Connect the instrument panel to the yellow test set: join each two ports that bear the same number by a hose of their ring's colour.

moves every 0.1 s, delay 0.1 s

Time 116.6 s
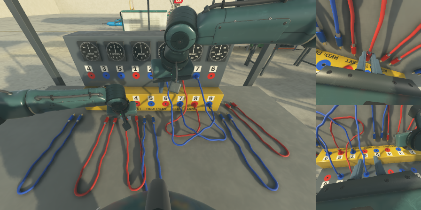C540 R502560339494591542401501484031e578504296 L458602348492591540402501480014e396543293 E500540

R451516492500507500500e448497510 L457489484494493498500
R459529496500506500500 L454496484493492498500
R475544502 L454499484493491498500
R489553507500501501500 L454500484493491498500
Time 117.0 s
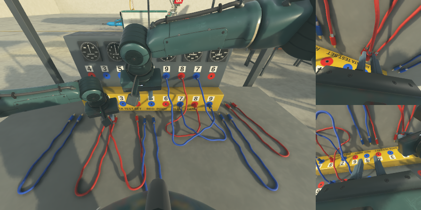C540 R486571337498591542400502492031e560507301 L440600341492595531405502469014e384542282 E500540

R498557509 L454499485493492499500
R500554509e493525510 L457499486493492499500
R500545508 L464499488495493499500
R501535506 L473499491496495499500
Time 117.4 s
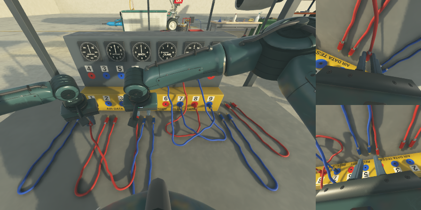C540 R485593340498591542400501492031e556518305 L422599335491597522409501458014e376542270 E500540

R501520503 L485500495
hold
L500500500500500500500
hold
hold
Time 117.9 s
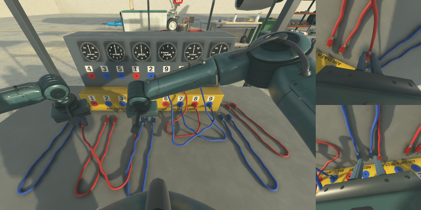C540 R485598341497591542400501492031e556521306 L419599334491598519410500456014e374542267 E500540

L500500500
hold
hold
L500501500
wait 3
R498505503500504500500
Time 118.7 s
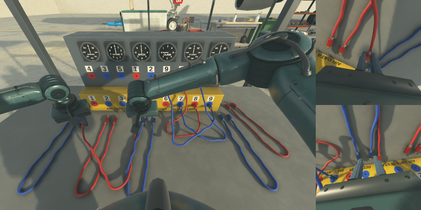C540 R485598341497591542400501492031e556521306 L419600334491598519410500456014e374542267 E500540

R496510506500508500500
R494513507500510500500
R494513507501510501500
R496516508501508501500
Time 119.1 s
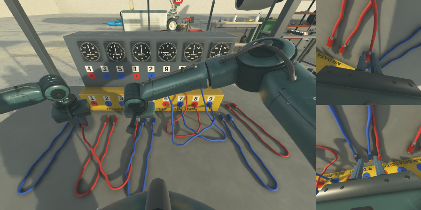C540 R483603344502591542400500505031e550525307 L419600334491598519410500456014e374542267 E500540

R497518509500506500500
R499518509
R500516508e495507500
R501509505e497503500
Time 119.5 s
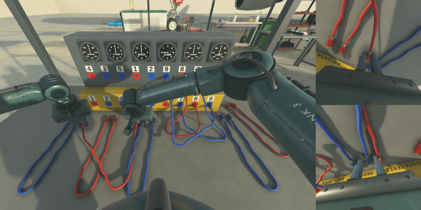C540 R482610347505591542401501510031e547530307 L419600334491598519410500456014e374542267 E500540

R500503502
hold
R500501501500500500469
hold
hold
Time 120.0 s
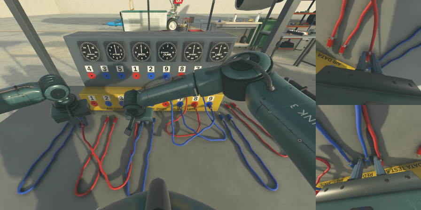C540 R482611348504591542400500510026e546530307 L419599334491598519410500456014e374542268 E500540

hold
hold
hold
hold
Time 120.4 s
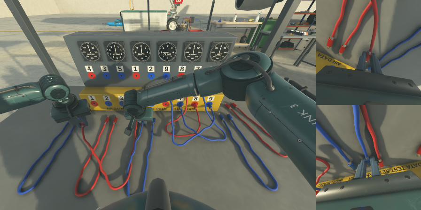C540 R482611348504591542400500510014e547530307 L419599334491598519410500456014e374542267 E500540

hold
R495488496500497500500
R489476491501494500500
R478475489501488500500
R470486489501484500500
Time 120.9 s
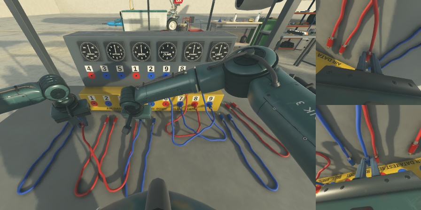C540 R478603345500590543400500501014e546526307 L419599334491598519410500456014e374542268 E500540

R466495491500482500500e484499497
R467500492500482500500
R472508494501484500500
R479517497501488501500
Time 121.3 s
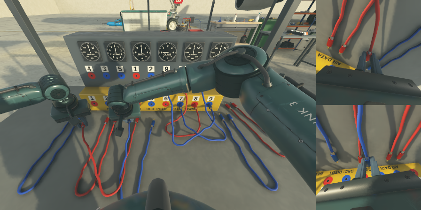C540 R464604342490590542403501476014e539528306 L419600334491598519410500456014e374542267 E500540

R488521499500493501500
R496519500500497500510
R500511500
R500504501
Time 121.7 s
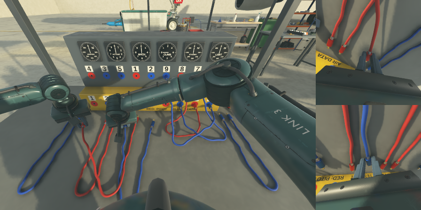C540 R461611341487590542405500470024e537533306 L419600334491598519410500456014e374542267 E500540

hold
R500500500
R502492496
R504482493500502500500e505484499
R510478497500505500500
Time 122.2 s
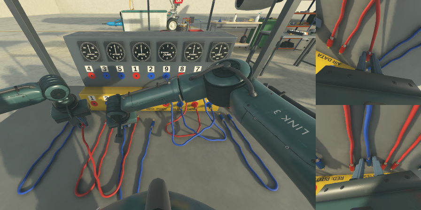C540 R462610341487590542405500470024e538532306 L419600334491598519410500456014e374542267 E500540

R515481503500509500504
R520488510499512500500
R521492513499514500500
R519494513499513500500
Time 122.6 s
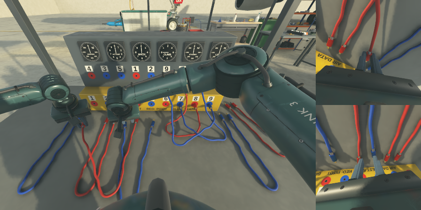C540 R468602342493590543401500483028e543526306 L419600334491598519410500456014e374542267 E500540

R515496511499510500500
R510498507500506500500
R504500503500502500503
R500500500
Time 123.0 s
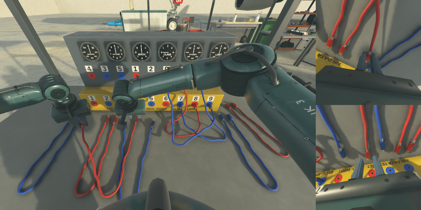C540 R474600346498590543400500496028e544526306 L419600334491598519410500456014e374542267 E500540

hold
hold
hold
R500505500500505500500
R500510501500509500500
